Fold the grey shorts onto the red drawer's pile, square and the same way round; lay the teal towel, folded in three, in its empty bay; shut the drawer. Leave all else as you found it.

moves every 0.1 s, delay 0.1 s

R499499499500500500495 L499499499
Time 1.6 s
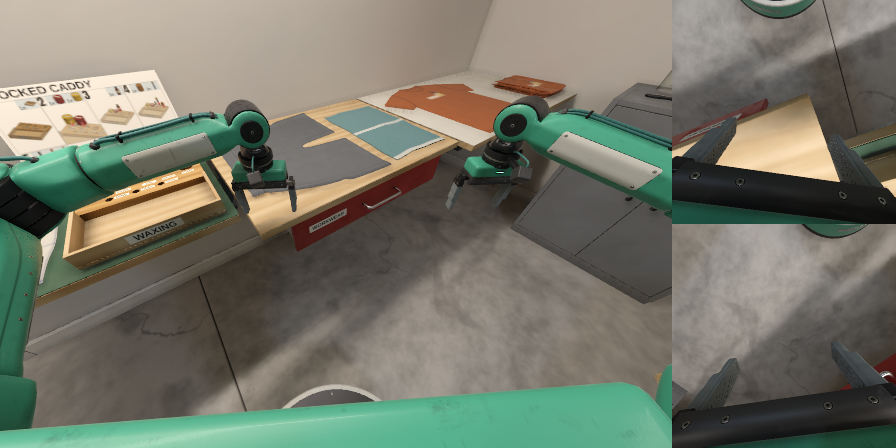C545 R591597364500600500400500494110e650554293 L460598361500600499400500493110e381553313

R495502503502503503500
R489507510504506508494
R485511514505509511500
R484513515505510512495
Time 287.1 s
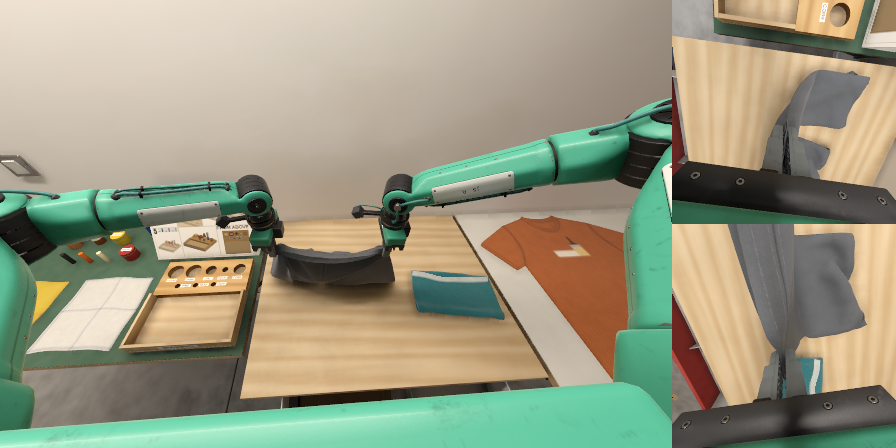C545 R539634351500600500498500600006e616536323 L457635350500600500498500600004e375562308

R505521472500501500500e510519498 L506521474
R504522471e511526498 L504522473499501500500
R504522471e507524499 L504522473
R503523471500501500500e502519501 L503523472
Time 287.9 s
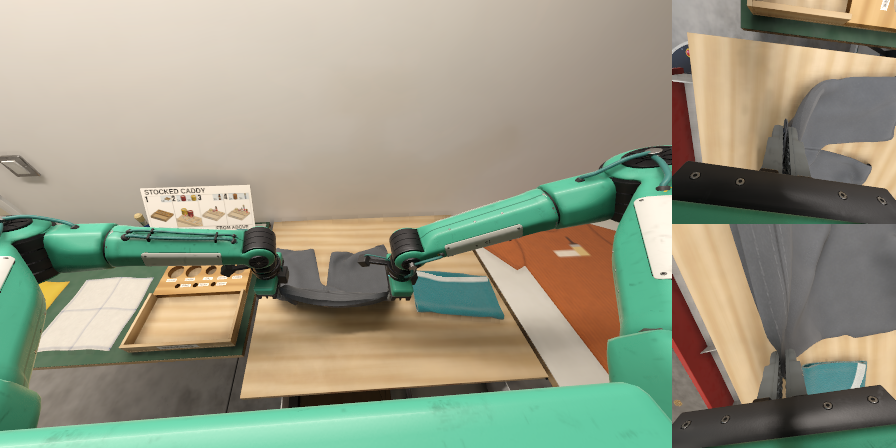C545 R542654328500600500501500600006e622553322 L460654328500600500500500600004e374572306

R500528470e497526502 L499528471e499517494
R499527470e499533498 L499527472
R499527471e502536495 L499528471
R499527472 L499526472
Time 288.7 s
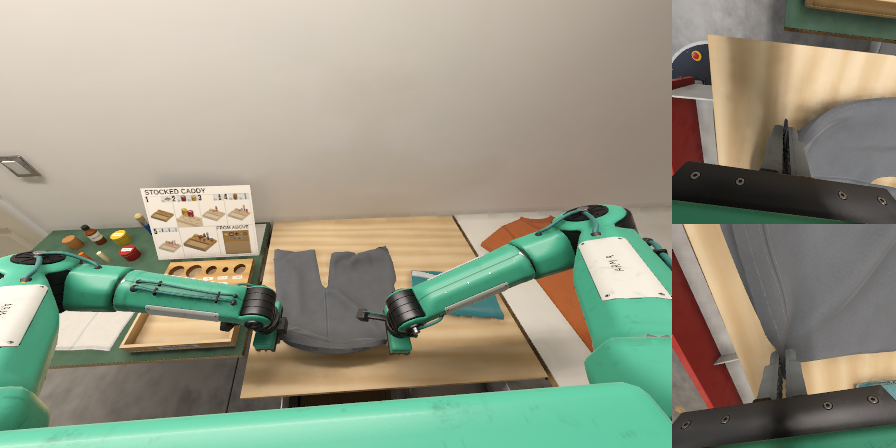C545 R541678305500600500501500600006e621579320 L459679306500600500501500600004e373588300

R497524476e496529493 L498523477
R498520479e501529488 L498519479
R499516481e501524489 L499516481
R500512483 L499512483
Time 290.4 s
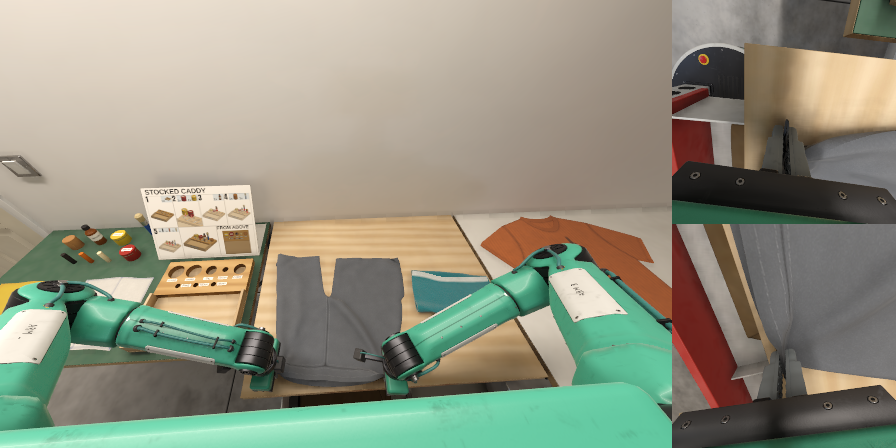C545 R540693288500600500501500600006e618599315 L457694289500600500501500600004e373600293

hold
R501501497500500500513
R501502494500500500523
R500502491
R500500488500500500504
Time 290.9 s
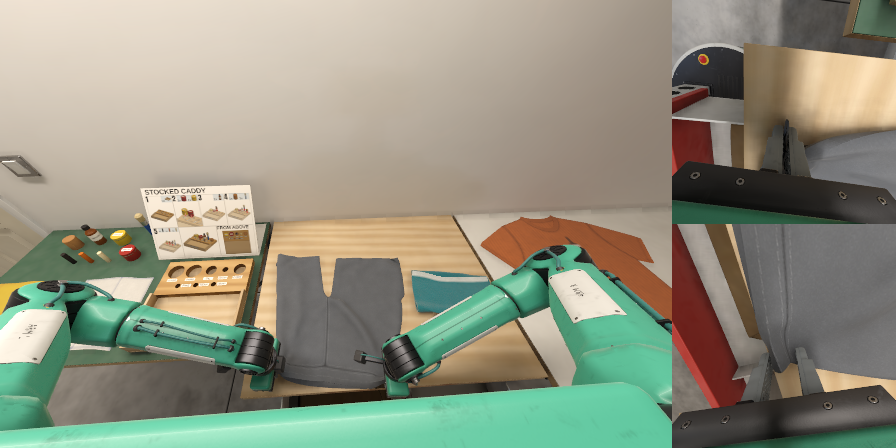C545 R540694287500600500501500600029e618599314 L457694289500600500501500600004e373600293

R500499483 L500499499
R500496479500500500504
R501482481e500499500
R502467489500501500503e505488504
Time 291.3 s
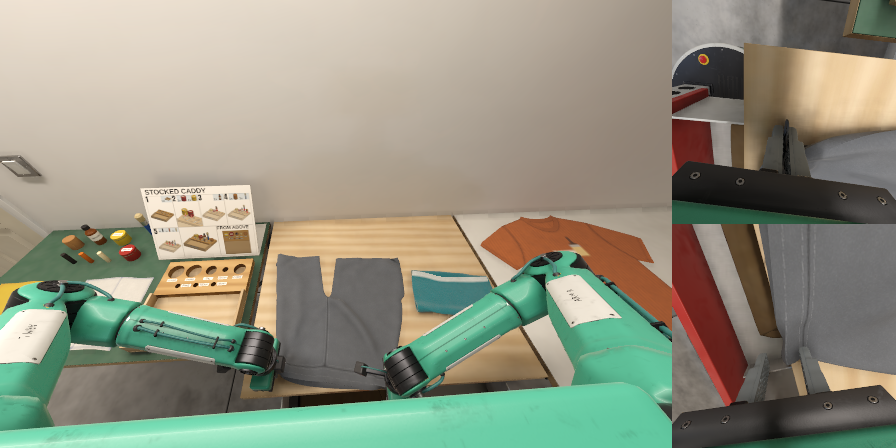C545 R540693280500600500501500600037e618602313 L457694289500600500501500600004e373600293

R500464505500505500500e507481506
R497469520500508500500e506478507
R494473533500509500500
R491475542500509500505
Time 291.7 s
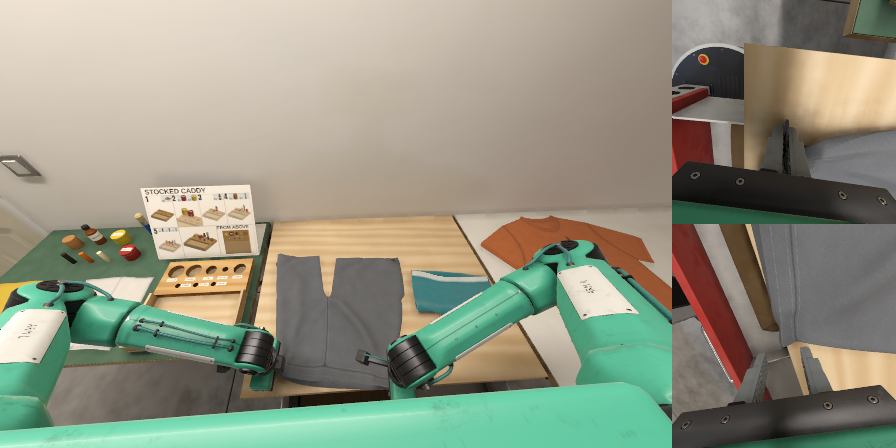C545 R539679284500600500509500600040e621596315 L457694289500600500501500600004e373600294

R490478544500510500500
R489479542500511500500e499478510
R489480539500514500500e496482509
R488480538500515500500e494485509
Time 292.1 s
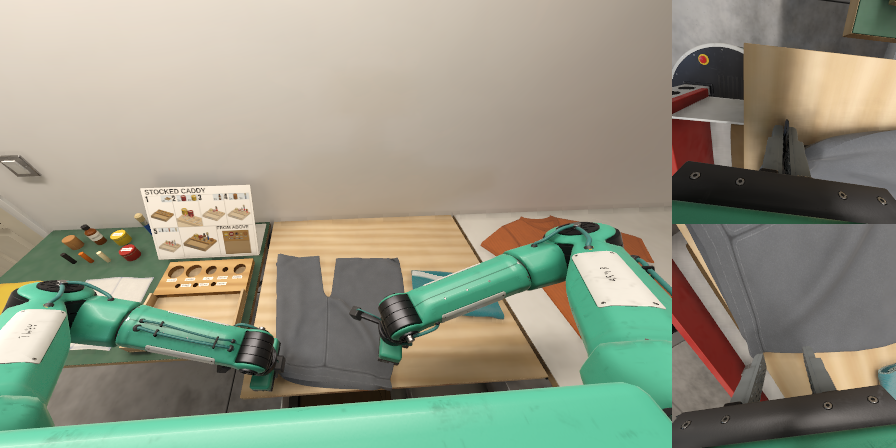C545 R535669302500600500524500597045e621586318 L457694289500600500501500600004e373600293

R487481536500516500500
R486481537501516500500
R485482537501516500500
R484482537501516500500
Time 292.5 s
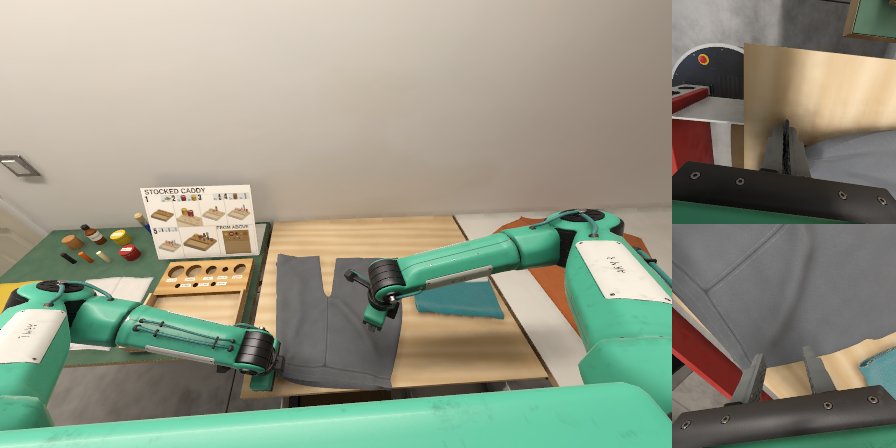C545 R529661318500600500546500589045e618581322 L457694289500600500501500600004e373600293

R483483536500516500500
R482483536500516500500e483491512
R480484537500517500500
R479485537501517500500
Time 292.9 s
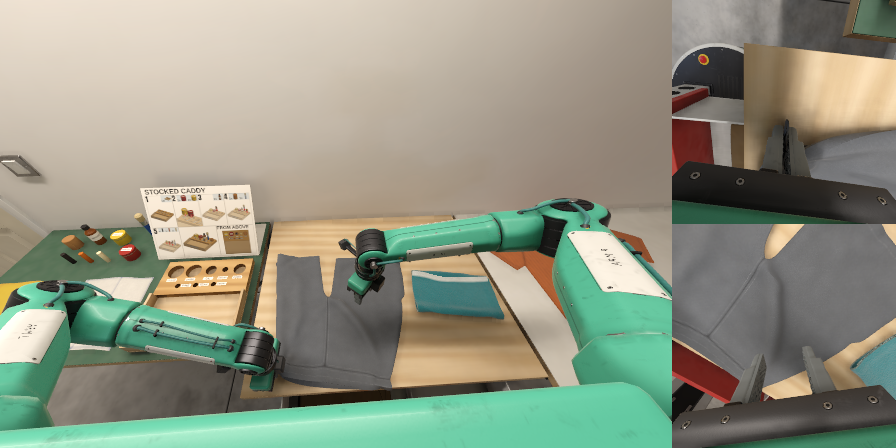C545 R522655334500600500566500575045e612578326 L457694289500600500501500600004e373600293

R478487536501516500500
R478487537501516500500
R477488537500516500500
R477490534500515500500
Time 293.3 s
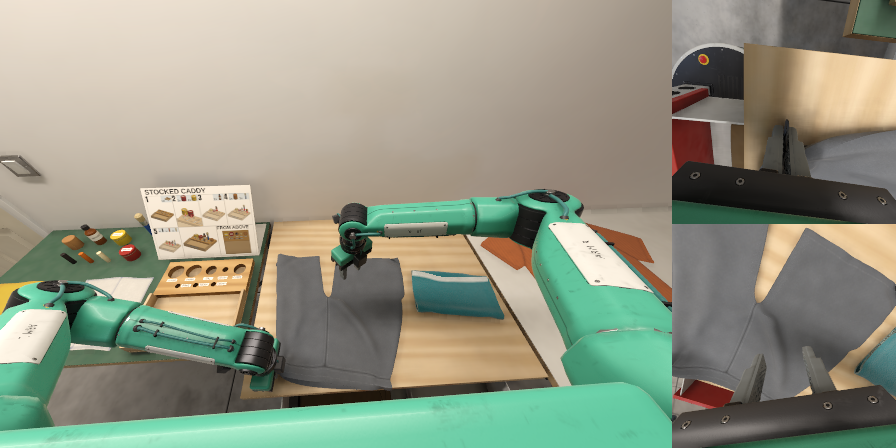C545 R512649350500600500582500557045e603577331 L457694289500600500501500600004e373600293

R485493521501509500500
R495497507501503500500
R501499500
hold
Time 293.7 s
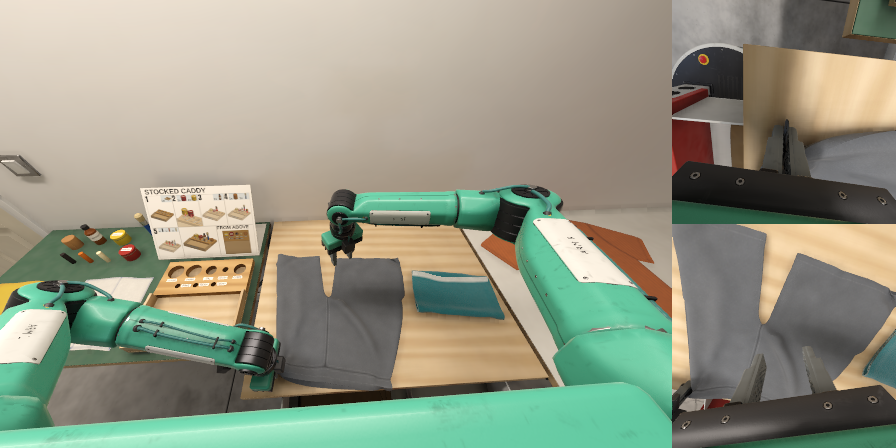C545 R507647357500600500588500548045e596576334 L458694289500600500501500600004e374600293

hold
hold
B500499502
L501499500500501500500 B500498505
L502499501500502500500 B501497508
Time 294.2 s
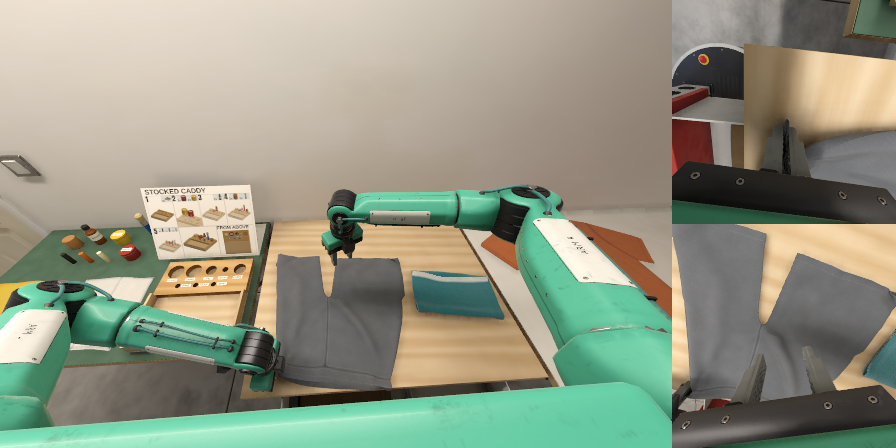C545 R507647358500600500588500548045e596576334 L458694289500600500501500600004e373600293

L502499502500503500500 B501496511
R501499499 L502500502500503500500 B502494515
L502500502500503501500 B502493518
L503499502500504501500 B502492519
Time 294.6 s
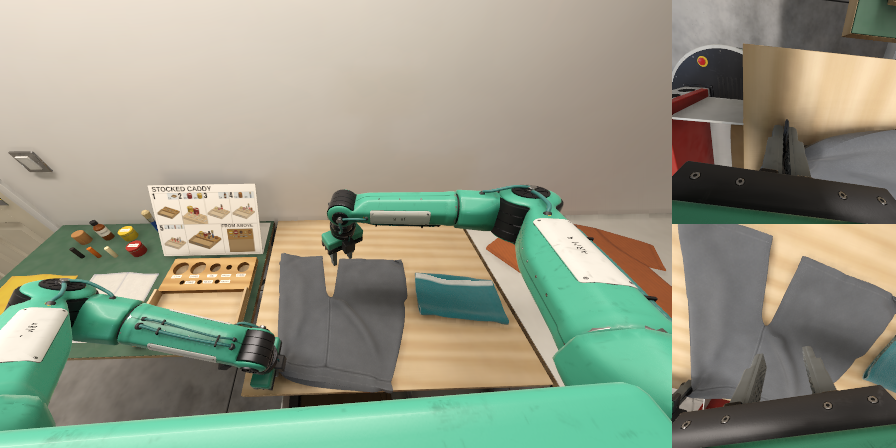C545 R507647358500600500588500548045e596576334 L458694290501600500505500600004e374600294

L503499503500504500500e505495508 B502492521
L503499503500504500500 B502491522
L503499504500505500500 B502491523
L504499504500505500500 B502491523
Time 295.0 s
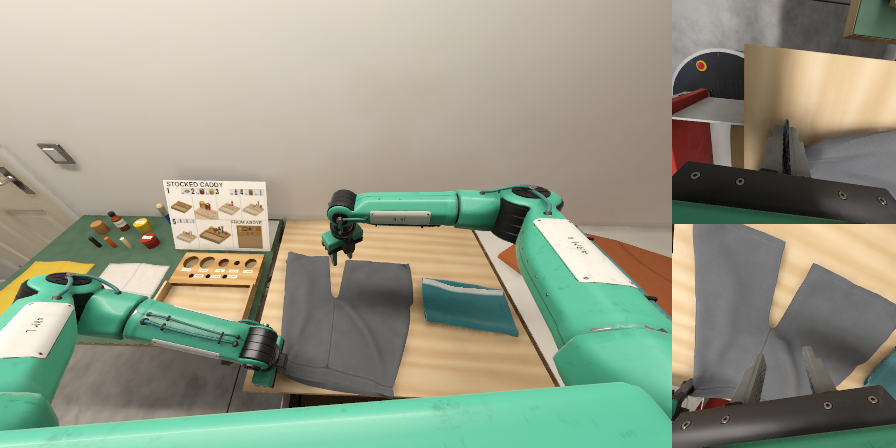C545 R507647358500600500588500548045e595576334 L459694291500600500510500599004e376599297

L504499503500504500500 B502491523
L503499503500504500500 B502491521
L503499502500504500500 B502492520
L503499502500504500500 B502493518
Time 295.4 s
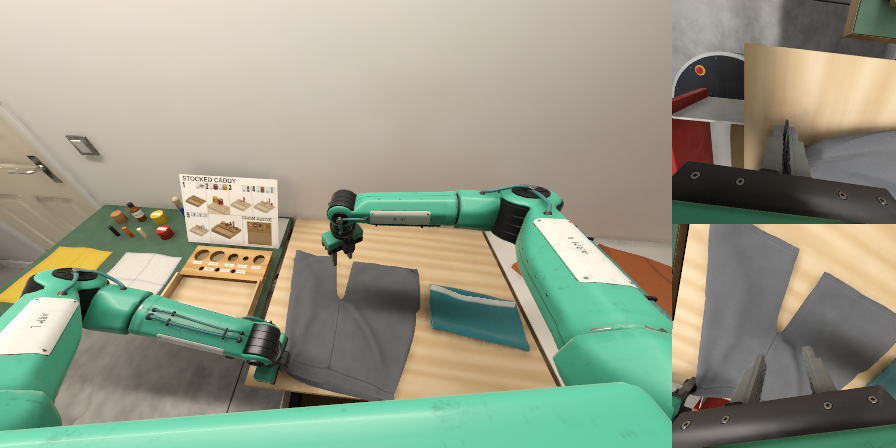C545 R507647358500600500588500548045e596576334 L460694293500600500517500599004e377598299

L502500502500503500500 B502494515
L501500502500502500500 B501495512
L501499500500502500500 B501497509
L501499499 B500498506
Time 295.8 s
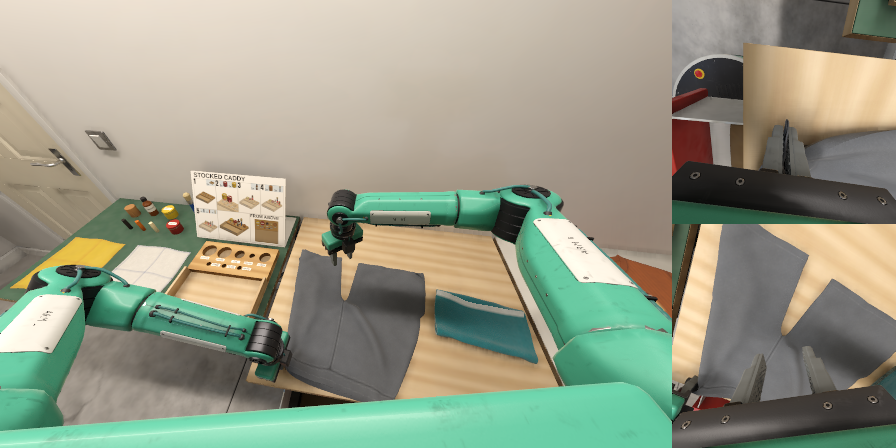C545 R507647357500600500588500548045e595576334 L461694294500600500521500598004e378598300

hold
hold
hold
hold
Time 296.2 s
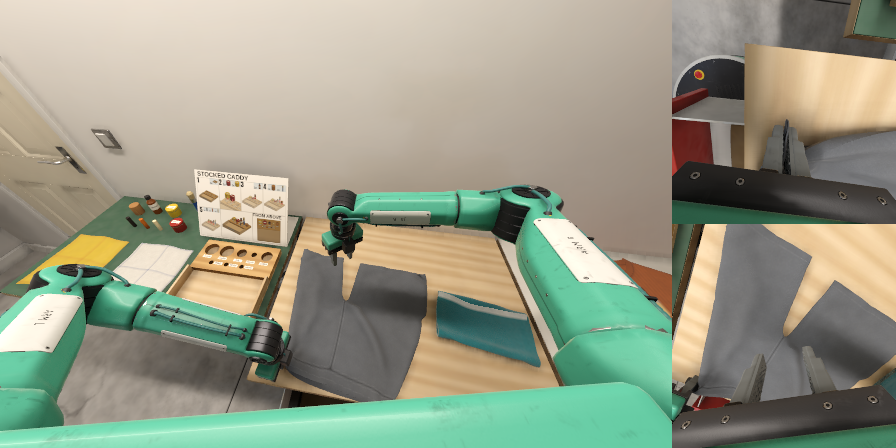C545 R507647357500600500588500548045e595576334 L461694295500600500522500597004e379597300

R500500499
R500502499e499504500 L500499499e499501501
R501506499e499507500 L500498499e499502501
R501509499e499511500 Le498504502
R501511499e499513500 Le498505502
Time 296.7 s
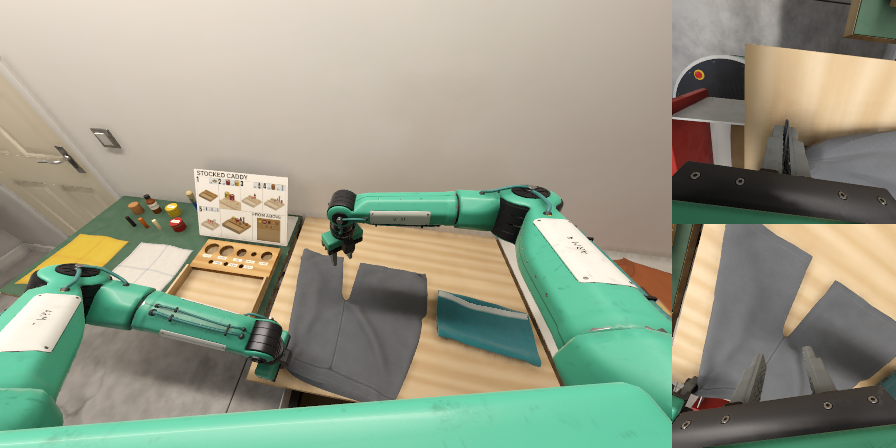C545 R507647358500600500588500548045e595576334 L461693295500600500522500597004e378597300

R500514499e499516500 Le497507502
R500516499e499518500 Le497507502
R500519498e499520500 Le497509502
R501519499e499521500 Le496509502
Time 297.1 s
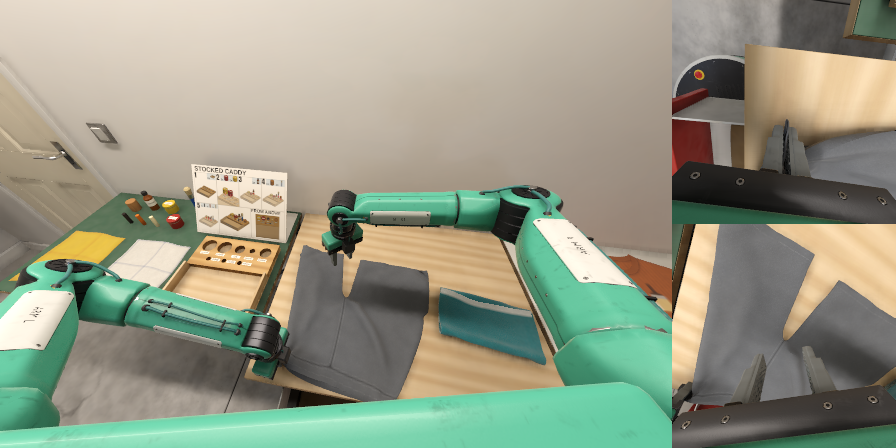C545 R507648358500600500588500548045e595576334 L461687295500600500522500597004e377594301

R501520499e499521500 Le496509502
R501520499e499521500 Le497509502
R500521499e499521500 Le497508502
R500520499e498521500 Le497508502
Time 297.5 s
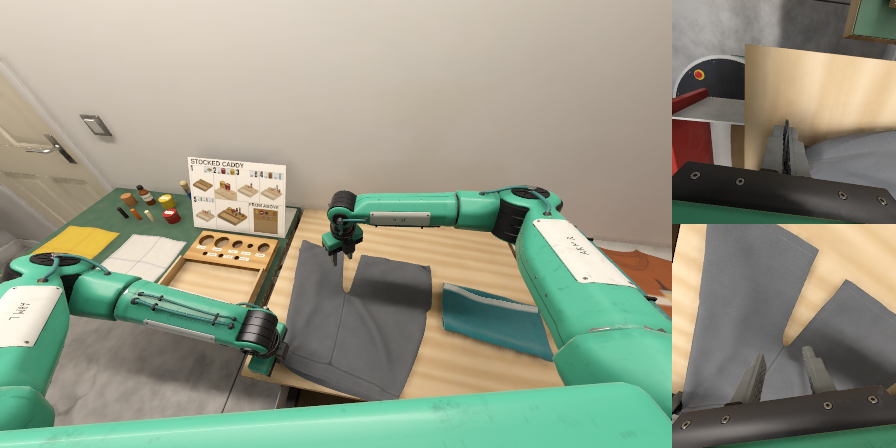C545 R507648357500600500588500548045e595577334 L461678295500600500522500597004e375589301

R500519499e499520500 Le497508502
R501517499e499519500 Le497509502
R501514499e500518501 L500500498e497509502
R501512499e500516501 L500500499e498507502
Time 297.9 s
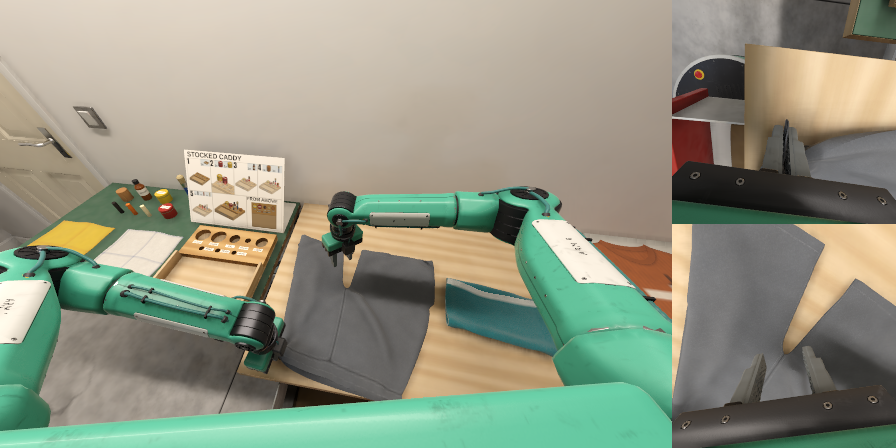C545 R507649358500600500588500548045e595577334 L461670295500600500522500597004e374585302

R500509499e499512500 Le499506501
R500506499e499508500
R500504499
hold
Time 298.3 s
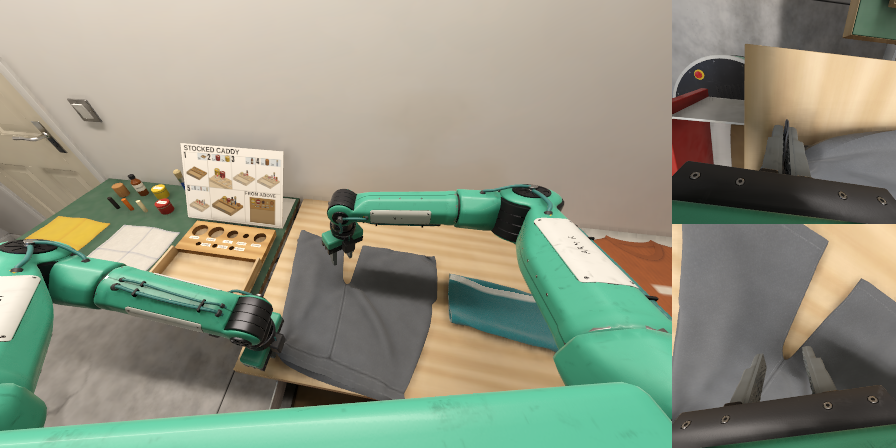C545 R507647358500600500588500548045e596576334 L461664295500600500522500598004e373582302

hold
hold
hold
R492499513500506500500
R484499527500512500500
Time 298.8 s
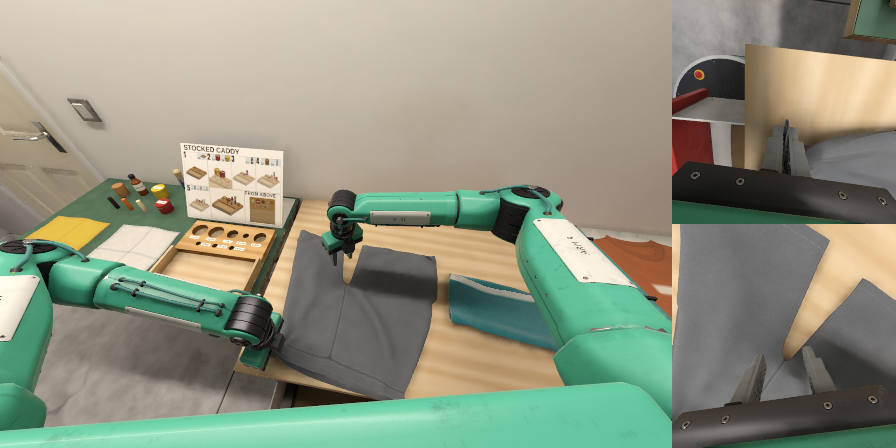C545 R507647358500600500588500548045e595576334 L461664295500600500522500597004e373582302

R479500533500515500500
R478501532500515500500
R478500531501515500500
R478500530501515500500
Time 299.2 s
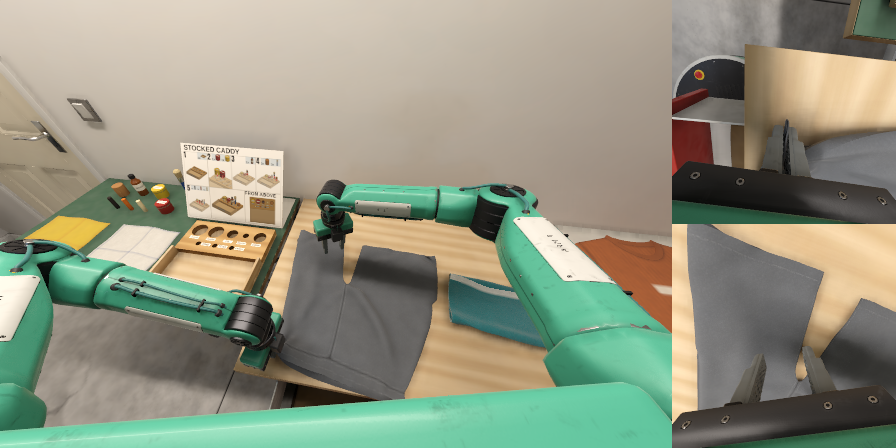C545 R499648370500600499595500530045e585577336 L461664295500600500522500597004e373582302

R478501529501516500500
R478502528501515500500
R478503528501513501500
R477504527501511501500
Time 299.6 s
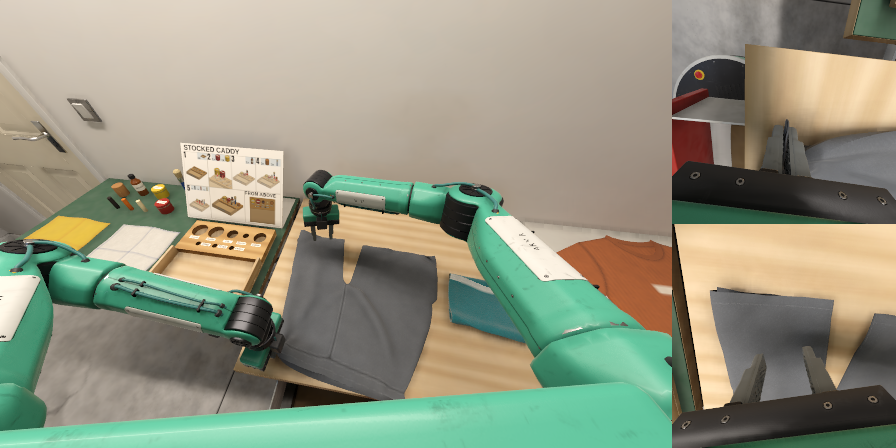C545 R490649383501600499600499508045e570578338 L461664295500600500522500597004e373582302

R476508526501509500500
R476512525501507500500
R476515524501506500500
R478516521501506500500
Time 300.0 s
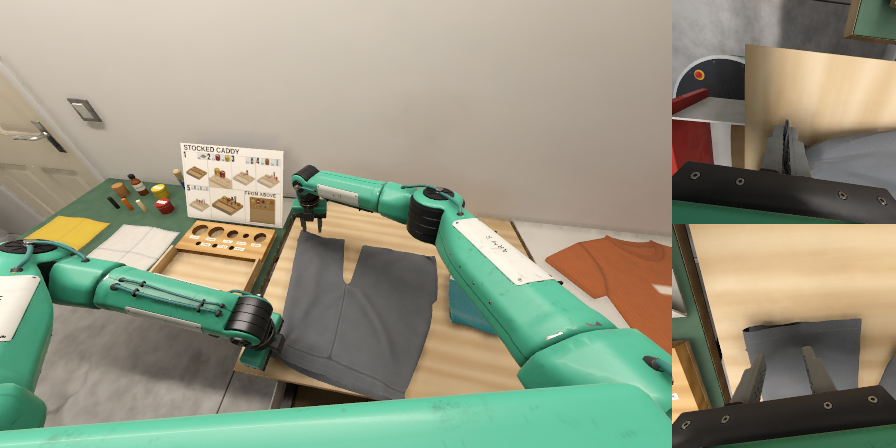C545 R480652394500600499600500494045e551580337 L461664295500600500522500597004e373582302

R485511513501504500500
hold
hold
hold
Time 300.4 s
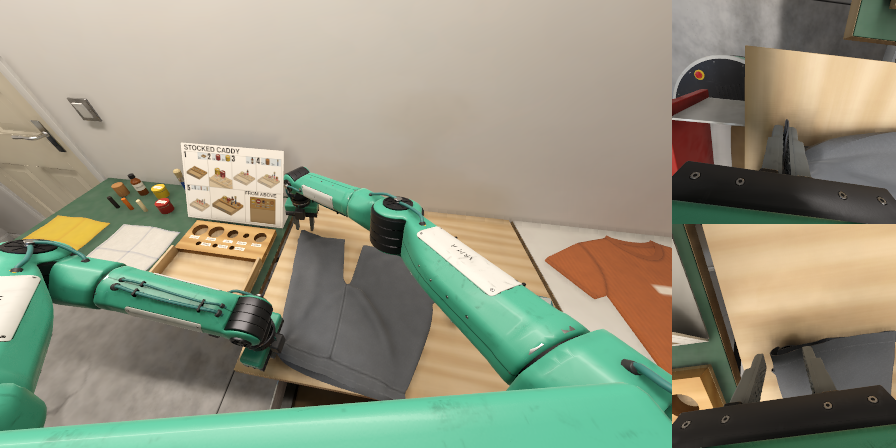C545 R473657401500600499599500488045e534582332 L462664295500600500522500597004e374582302

hold
L500500499
R500501497
R499506494
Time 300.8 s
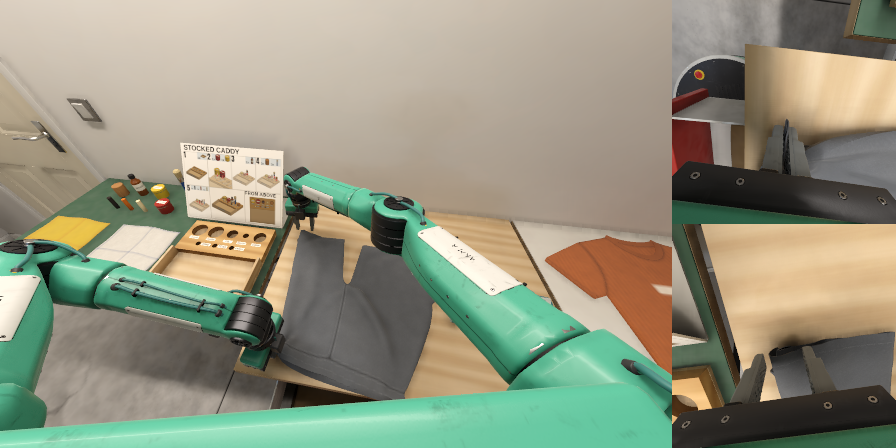C545 R473657401500600500599500488045e534582332 L461664295500600500522500597004e373582302

R498510491
R498512490
R499512491
R500512494
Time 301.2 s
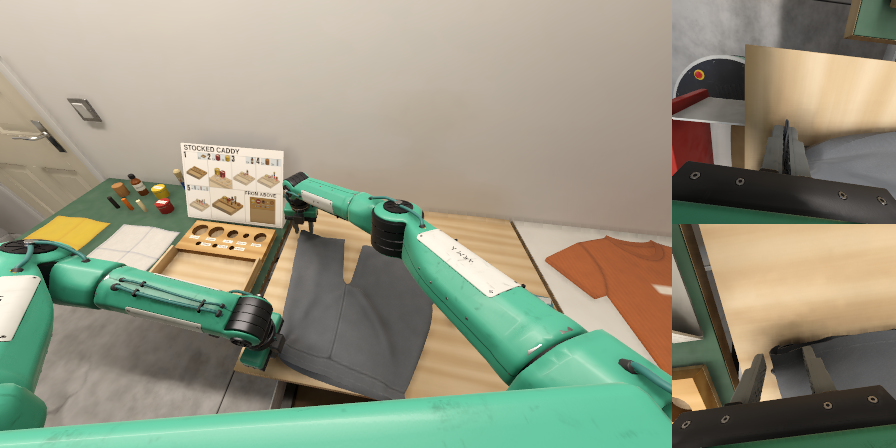C545 R472661398500600500599500488045e534584332 L461664295500600500522500597004e373582302

R501509497
R501505498
R501502498
hold
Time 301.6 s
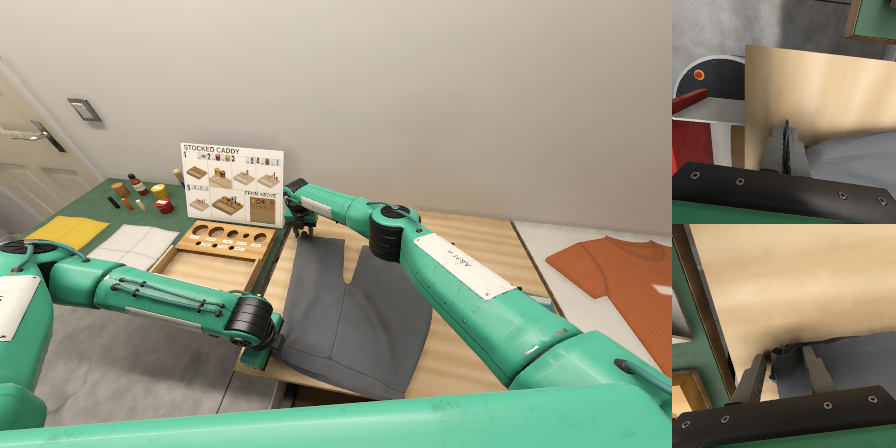C545 R472665397500600500599500488045e533587331 L461664295500600500522500597004e374582302

R502499499500500500494
R503499498
R504499498500500501494
R505499498
